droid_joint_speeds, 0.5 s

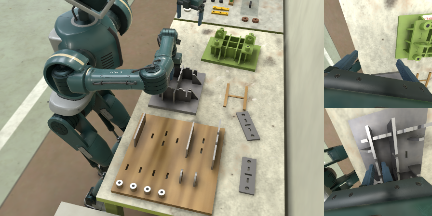R joints 97 -1 -94 97 -83 84 8, 335 100 924, 0 1 -100, 100 0 0, 22. L joints 0 115 2 108 -66 84 -94, 360 440 1019, -1 1 -100, 93 -36 -1, 110. Torso joints 345. Base. Camera 589 -1012 1875, -17 68 -71, 97 25 0

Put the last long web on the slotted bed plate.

[0.13, 0.35, 0.14, -0.01, 0.15, 0.21, -0.34, 0.77, 0.00, 0.00, 0.00, 0.00, 0.00, 0.00, 0.00, 0.00, 0.000, 0.000, 0.000, 0.000]
